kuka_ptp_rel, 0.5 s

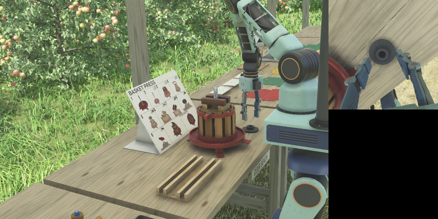R joints 22 49 -37 108 46 39 -58, 326 -365 877, 0 1 -100, -50 -87 0, 60. Torso joints 425. Base. Camera -276 1368 1509, 50 -81 -31, -86 -51 -6

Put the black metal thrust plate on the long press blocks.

PTP_REL {A1 0.50, A2 0.72, A3 0.70, A4 -0.26, A5 0.37, A6 -0.56, A7 -0.21}
GRIP(62.8)
